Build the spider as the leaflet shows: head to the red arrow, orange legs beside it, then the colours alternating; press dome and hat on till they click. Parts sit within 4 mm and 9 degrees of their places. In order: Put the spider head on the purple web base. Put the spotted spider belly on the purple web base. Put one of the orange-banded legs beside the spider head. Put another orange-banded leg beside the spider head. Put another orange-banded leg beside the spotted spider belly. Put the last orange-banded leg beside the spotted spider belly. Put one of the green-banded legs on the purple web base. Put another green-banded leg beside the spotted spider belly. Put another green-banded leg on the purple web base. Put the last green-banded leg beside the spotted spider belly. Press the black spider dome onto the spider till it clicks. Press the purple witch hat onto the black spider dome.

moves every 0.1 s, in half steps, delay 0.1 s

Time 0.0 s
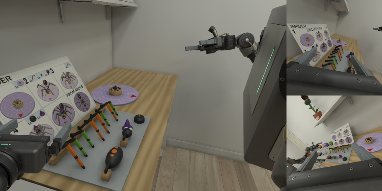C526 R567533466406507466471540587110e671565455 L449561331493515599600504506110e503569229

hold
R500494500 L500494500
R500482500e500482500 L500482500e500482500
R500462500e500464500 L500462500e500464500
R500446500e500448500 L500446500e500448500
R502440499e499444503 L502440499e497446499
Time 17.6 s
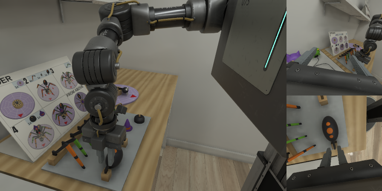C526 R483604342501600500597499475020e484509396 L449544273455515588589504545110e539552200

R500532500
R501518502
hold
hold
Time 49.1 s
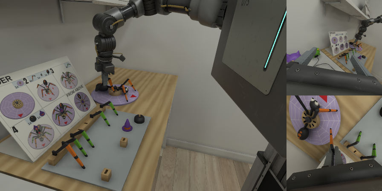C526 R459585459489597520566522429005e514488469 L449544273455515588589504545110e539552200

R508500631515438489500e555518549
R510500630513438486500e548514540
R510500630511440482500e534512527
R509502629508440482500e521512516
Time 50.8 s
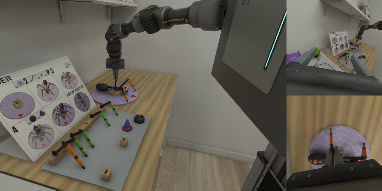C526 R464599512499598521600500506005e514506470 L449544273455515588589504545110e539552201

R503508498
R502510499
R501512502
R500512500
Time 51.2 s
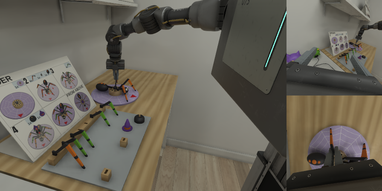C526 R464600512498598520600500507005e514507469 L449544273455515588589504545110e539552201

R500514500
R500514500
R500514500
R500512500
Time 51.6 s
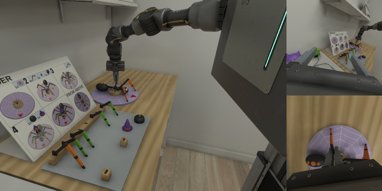C526 R464603512498598520600500507005e514509468 L449544273455515588589504545110e539552201

R500510500
hold
hold
hold
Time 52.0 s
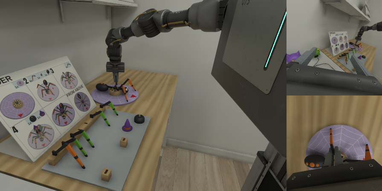C526 R464604512498598521600500507005e513510468 L449544273455515588589504545110e539552201

R500502500500500500510
R500500500500500500509
hold
R500498500
R500482500
R500464500
R500446496500498500500
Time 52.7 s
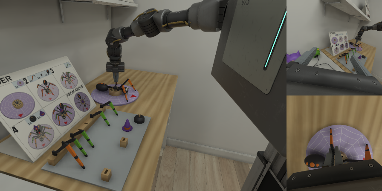C526 R464603512498598521600500507005e514508469 L449544273455515588589504545110e539552201

R498444485500496500500
R494458453500490500500
R488478419500482500500
R486494382499474498500
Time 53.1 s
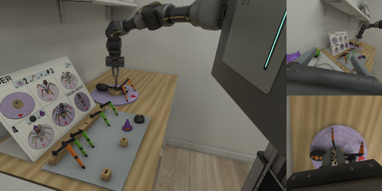C526 R463594507497598521599500511014e518500474 L449544273455515588589504545110e539552201

R483498360497468499500
R481500345497464499500e486484492
R481500341497464499506
R481500341497464499500
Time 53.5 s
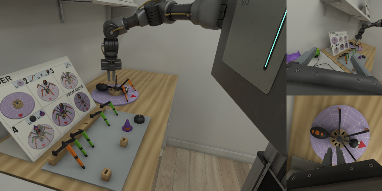C526 R460593481493598519595500532014e517497473 L449544273455515588589504545110e539552201

R482500340497464499500
R482500342499464498500
R482500342499464498500e442496439
R481500341499464498500e439498429
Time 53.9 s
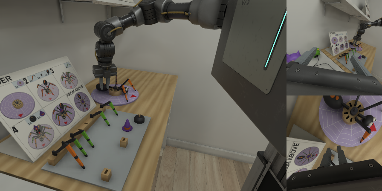C526 R456593451490598517585500553020e508497464 L449544273455515588589504545110e539552201

R482500342497464499500e437498421
R482500342497464499500
R482500342497464499500
R482500340500464500500
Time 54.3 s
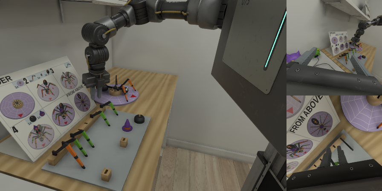C526 R452593421487598513570500571020e497497449 L449544273455515588589504545110e539552201

R483500341500464500500
R482500340500464500500e451502381
R481500341499464498500e460500378 Le500500500
R482500342499464498500e465504370
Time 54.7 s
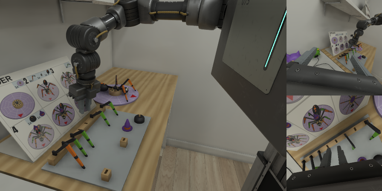C526 R449593391484598510551500586020e487498427 L449544273455515588589504545110e539553200

R483496344497464499500e475500371
R486502358498468501500e485504380
R486498379498472501500e492506397
R492502417500482500500e500506427
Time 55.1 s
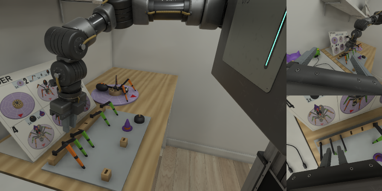C526 R445593363483598506531500595020e483499404 L449544273455515588589504545110e539552201

R494498453500488500500e501500458
R497498483e500500484
Re501504497
hold
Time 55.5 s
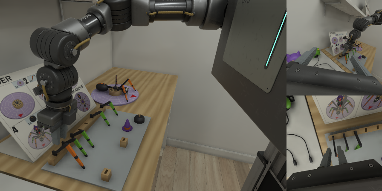C526 R444593354483599504524500597020e483499398 L449544273455515588589504545110e539552200

hold
hold
hold
R498510501
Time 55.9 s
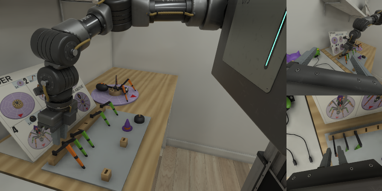C526 R444593354483598504524500597020e483499398 L449544273455515588589504545110e539552201

R501524502
R501540502
R501548502
R500548500
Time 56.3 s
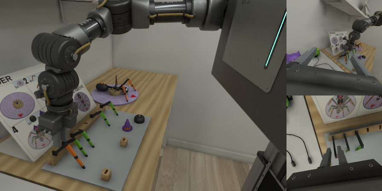C526 R444598354483599504524500597020e484503397 L449544273455515588589504545110e539552201

R500538500
R502520499
hold
hold
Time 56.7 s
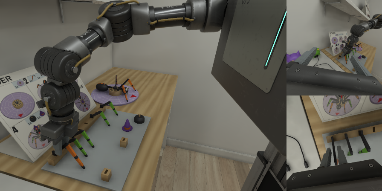C526 R444604354483598504524500597020e484507396 L449544273455515588589504545110e539552201

R500500500500500500480
hold
hold
hold
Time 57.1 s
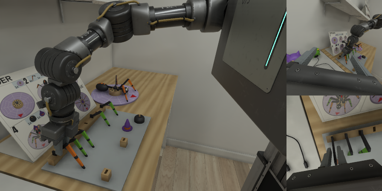C526 R444604354483598504524500597005e484507396 L449544273455515588589504545110e539552201

hold
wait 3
R500468500
R499436503500502500500
R502402515500506500500
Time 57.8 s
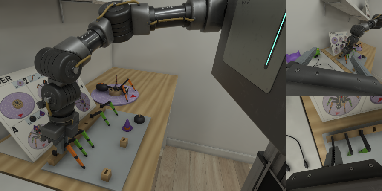C526 R444601354483598504524500597005e484503397 L449544273455515588589504545110e539552201

R504398535500514500500
R507422572500530500500
R509462608499546498500e505470589
R511490641499558498500e511474604 Le499500498
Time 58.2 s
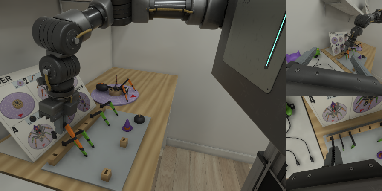C526 R445585362483598506536500593005e484494409 L449544273455515588589504545110e539552201

R512500654499562498500e518476609
R515500660500566500500e525488612
R518500660502568499500e530500609
R517498659502568499500e534488600
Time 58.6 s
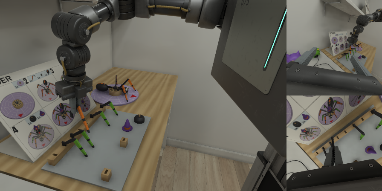C526 R447585391487598512571501571005e488491430 L449544273455515588589504545110e539552200

R518502660502568499500e538486596
R515500660500566500500e543486591
R515500660500566500500e545498587
R517500659500566500500e547506582
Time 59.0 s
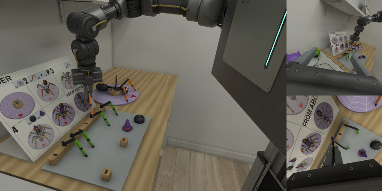C526 R451585421494599516594500534005e496489448 L449544273455515588589504545110e539552200

R517498659502568499500e545506571 Le500500500
R517502659500568500500e542506561
R517504656500566500500e538512550 Le497508499
R514508653500566500500
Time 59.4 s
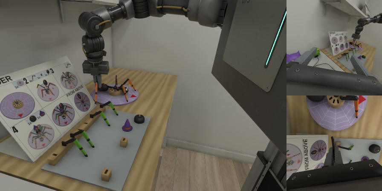C526 R454585451502599517600500491005e504490460 L449544273455515588589504545110e539551201

R515524648502562499500
R511542625502552499500
R510560598503540501500
R506562559501526502500
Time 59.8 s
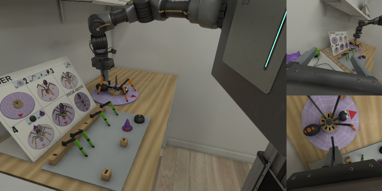C526 R457590477508599515589499454005e506499462 L449544273455515588589504545110e539552200

R501550527501512502500
R499528505
hold
hold
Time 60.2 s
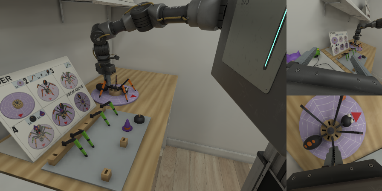C526 R457599482509599514585500447005e505504460 L449544273455515588589504545110e539552200

hold
hold
R500502500
R500506500
R499510498
